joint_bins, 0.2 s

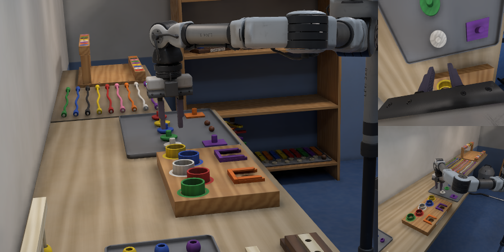R joints -56 98 91 102 82 88 43, 742 40 87, 0 1 -100, -100 0 0, 33. Torso joints 671. Base. Camera 920 1574 481, -14 -96 -25, -99 15 -5

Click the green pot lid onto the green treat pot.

145 127 130 130 129 125 109 76 128 128 128 128
